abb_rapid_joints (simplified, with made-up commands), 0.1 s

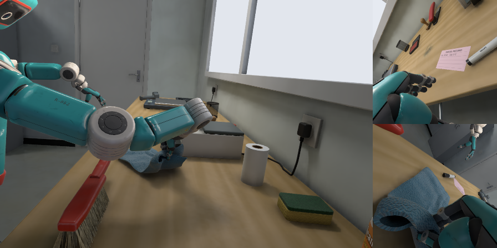R joints 60 47 -25 56 93 -101 -81, 386 -265 56, 1 11 -99, 17 98 11, 2, tips 10 17 81, 14 29 82, 3 28 82, -8 29 80, -18 30 72. L joints 94 58 -84 96 72 -57 27, 439 189 103, 6 -1 -100, -97 25 -6, 63, tips 10 8 81, 14 -68 82, 3 -70 83, -9 -70 81, -18 -67 68. Torso joints 325. Camera -61 -677 287, 77 60 -22, 63 -77 9
T_ROB_R: MoveAbsJ [60.2,47.5,-25.1,55.9,93.2,-100.5,-80.7], v10, fine, tool0;
T_ROB_R: g_MoveTo 1.7;
T_ROB_R: Set_thumb [10.3,16.8,81.4];
T_ROB_R: Set_index [14.0,29.1,81.5];
T_ROB_R: Set_middle [2.8,27.8,82.2];
T_ROB_R: Set_ring [-8.2,28.7,80.5];
T_ROB_R: Set_little [-17.6,30.0,72.3];
T_ROB_L: MoveAbsJ [93.9,58.5,-84.4,96.1,71.9,-57.3,27.4], v10, fine, tool0;
T_ROB_L: g_MoveTo 63.4;
T_ROB_L: Set_thumb [9.9,8.0,81.2];
T_ROB_L: Set_index [14.0,-68.3,82.5];
T_ROB_L: Set_middle [2.8,-69.8,82.6];
T_ROB_L: Set_ring [-8.5,-69.9,80.5];
T_ROB_L: Set_little [-18.5,-67.1,68.2];
Set_torso [325.1];

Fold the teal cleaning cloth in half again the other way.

T_ROB_R: MoveAbsJ [61.2,46.9,-26.9,67.9,90.3,-99.7,-68.1], v500, fine, tool0;
T_ROB_R: g_MoveTo 0.0;
T_ROB_R: Set_thumb [17.3,57.8,51.0];
T_ROB_R: Set_index [9.0,6.3,63.5];
T_ROB_R: Set_middle [4.8,15.3,73.4];
T_ROB_R: Set_ring [-8.7,28.3,79.8];
T_ROB_R: Set_little [-17.4,30.5,72.2];
T_ROB_L: Set_thumb [10.0,7.4,81.3];
T_ROB_L: Set_index [13.9,-69.7,82.5];
T_ROB_L: Set_middle [2.8,-69.9,82.6];
T_ROB_L: Set_ring [-8.5,-70.2,80.4];
T_ROB_L: Set_little [-18.4,-67.2,68.1];
